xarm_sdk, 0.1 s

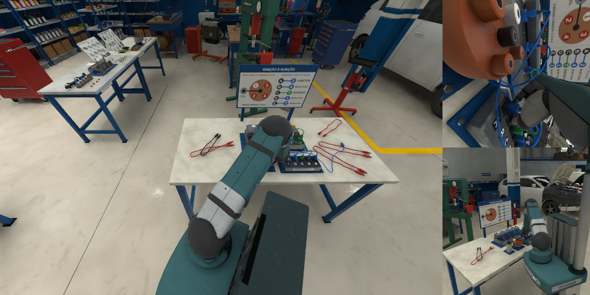R -132 -653 867, -58 -29 -76, 43 -90 2, 11, tips 12 29 123, 15 66 126, 6 45 64. Base. Head -65 46. Camera -26 100 1626, 29 -62 -72, -90 -43 0
arm.set_servo_cartesian([-132.2, -652.9, 867.4, 178.9, 40.8, 25.0])
arm.set_gripper_position(98)
arm.move_thumb(11.8, 29.3, 123.3)
arm.move_index(15.3, 66.1, 125.7)
arm.move_middle(6.5, 44.6, 64.2)
base.move(0.0, 0.0, 0.0)
head.move(-64.7, 46.4)

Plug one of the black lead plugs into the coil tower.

arm.set_servo_cartesian([-130.4, -652.1, 872.8, 178.9, 40.9, 25.0])
arm.set_gripper_position(116)
arm.move_thumb(14.3, 26.9, 124.2)
arm.move_index(15.1, 67.9, 125.3)
arm.move_middle(6.5, 43.5, 69.8)
